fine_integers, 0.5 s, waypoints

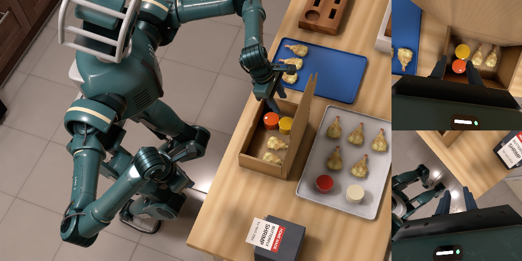R 376 -298 208, 19 32 -93, 86 -51 -1, 30. L 525 72 115, 37 -1 -93, -4 -100 -1, 46. Base. Camera 781 -859 1563, -27 45 -85, 93 36 -11
37556,-29773,20833,-25312,-14337,-4837,3039,52536,7169,11505,30819,-695,5947,4606,0,0,0

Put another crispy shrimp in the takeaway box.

37547,-29786,20834,-25321,-14339,-4834,3039,49746,24056,7386,30730,-1438,5612,4906,-5,-5,0
